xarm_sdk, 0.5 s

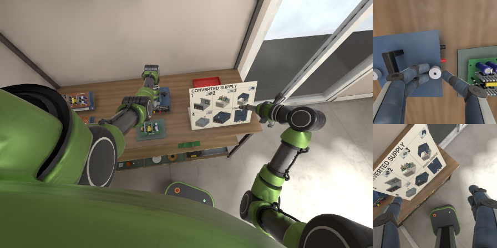R 522 -161 1239, 42 6 -91, -18 -97 -14, 126, tips 0 -75 146, 12 74 147, -12 74 147. L 595 403 973, 8 1 -100, -96 -26 -8, 23, tips 0 21 144, 12 -19 146, -12 -19 146. Base. Camera 95 22 1824, 43 15 -89, 33 -94 0
right.set_servo_cartesian([522.3, -161.5, 1238.6, -171.0, -23.5, -14.2])
right.set_gripper_position(850)
right.move_thumb(0.0, -74.9, 145.6)
right.move_index(11.5, 73.7, 146.7)
right.move_middle(-11.5, 73.7, 146.7)
left.set_servo_cartesian([595.5, 402.6, 973.0, -175.3, -0.5, -75.0])
left.set_gripper_position(153)
left.move_thumb(0.0, 20.8, 144.2)
left.move_index(11.5, -19.1, 146.3)
left.move_middle(-11.5, -19.0, 146.2)
base.move(0.0, 0.0, 0.0)

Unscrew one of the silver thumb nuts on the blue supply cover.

right.set_servo_cartesian([522.2, -161.5, 1238.6, -170.9, -23.4, -14.2])
right.move_index(11.5, 73.6, 146.8)
right.move_middle(-11.5, 73.6, 146.8)
left.set_servo_cartesian([596.2, 404.3, 973.3, -175.8, 0.2, -152.4])
left.set_gripper_position(142)
left.move_thumb(0.0, 19.8, 144.3)
left.move_index(11.5, -18.3, 146.2)
left.move_middle(-11.5, -18.2, 146.1)
